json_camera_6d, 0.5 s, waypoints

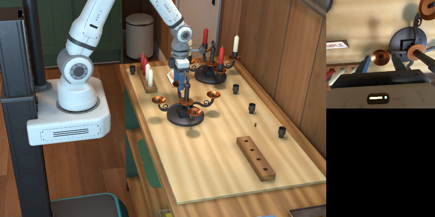R 64 -105 1886, -3 85 52, 24 51 -82, 64. Base. Camera 998, 3 -85 -52
{"arm": {"position": [0.064, -0.105, 1.886], "rotation": [0.970, -0.101, 0.222, 0.241, 0.513, -0.824], "gripper": 0.064}, "base": [0.000, 0.000, 0.000]}

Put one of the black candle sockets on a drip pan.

{"arm": {"position": [0.071, -0.127, 1.876], "rotation": [0.970, -0.101, 0.221, 0.242, 0.513, -0.824], "gripper": 0.043}, "base": [0.000, 0.000, 0.000]}
